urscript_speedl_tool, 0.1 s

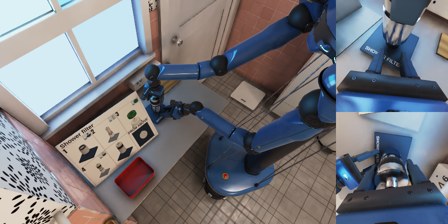R -73 906 622, 0 100 1, -92 -1 39, 70. L -21 1002 604, -75 60 27, 34 0 94, 40. Base. Camera 1034, 0 86 52, 100 0 0

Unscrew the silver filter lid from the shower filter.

speedl(in_tool([0.000, 0.000, 0.000, 0.00, 0.00, 0.00]), a=5) # right
rq_move(126) # right
speedl(in_tool([0.000, 0.000, 0.000, 0.00, 0.00, 0.00]), a=5) # left
rq_move(146) # left
set_base([0.000, 0.000, 0.00])
